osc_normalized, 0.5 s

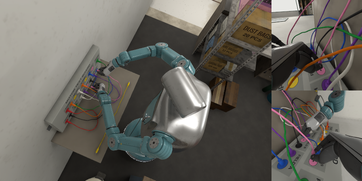R 566 -145 187, 79 -1 -61, 1 100 0, 1, tips 15 35 124, 16 56 126, 7 45 63. L 570 -48 84, 80 0 -60, 0 100 0, 1, tips 15 -36 124, 16 -59 125, 6 -46 63. Base. Camera 224 421 1346, 3 -42 -91, -92 -37 14

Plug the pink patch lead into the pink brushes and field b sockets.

[0.009, -0.002, -0.004, 0.000, 0.000, 0.000, 1.00, 0.000, -0.038, 0.018, -0.008, 0.048, 0.018, 0.000, 0.000, 0.014, 0.002, 0.004, 0.002, 0.000, 0.000, 0.000, 1.00, 0.000, 0.007, 0.001, 0.000, -0.006, 0.006, 0.000, 0.005, 0.019, 0.000, 0.000, 0.000]
